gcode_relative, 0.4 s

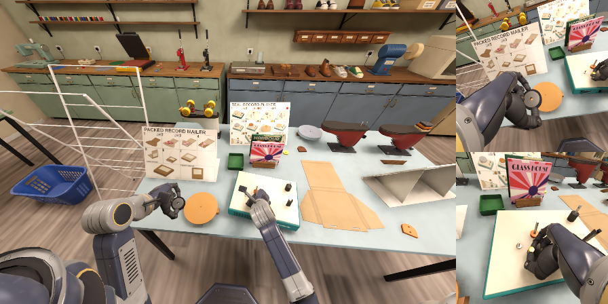R 497 -71 69, 28 36 -89, 79 -61 0, 3, tips 19 33 106, 18 57 108, 6 45 62, -11 43 56, -22 42 51. L 362 200 235, 8 -36 -93, -98 -21 0, 27, tips 16 -19 107, 17 -75 108, 6 -45 62, -10 -43 56, -22 -42 51. Base. Camera 113 7 737, 73 6 -69, 8 -100 0

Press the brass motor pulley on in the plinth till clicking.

T1 G91 G1 X0.8 Y-0.2 Z7.8 A-0.1 B0.1 C-0.1 S0.0
T2 G91 G1 X0.5 Y0.0 Z-0.2 A0.0 B0.0 C0.0 S11.2
